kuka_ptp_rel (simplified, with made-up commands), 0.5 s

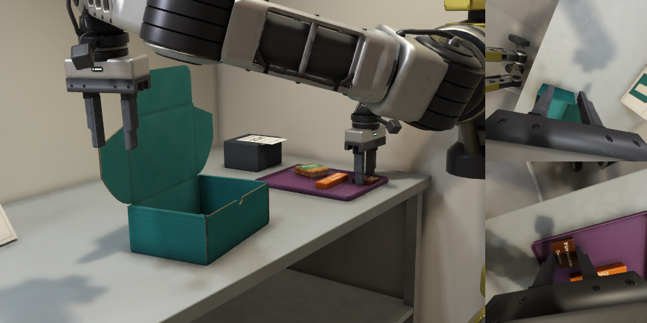R joints 104 81 -124 105 87 -70 33, 368 -424 19, 0 1 -100, 16 99 1, 38. L joints 116 52 -106 86 108 -93 -47, 486 289 231, 2 -7 -100, 99 17 1, 44. Torso joints 347. Base. Camera -148 971 406, 51 -83 -23, -86 -52 -3

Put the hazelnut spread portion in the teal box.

R: PTP_REL {A1 1.82, A2 1.13, A3 1.87, A4 1.15, A5 0.60, A6 -3.64, A7 -0.33}
R: GRIP(34.7)
L: PTP_REL {A1 0.01, A2 0.06, A3 0.00, A4 0.06, A5 -0.01, A6 0.01, A7 0.01}
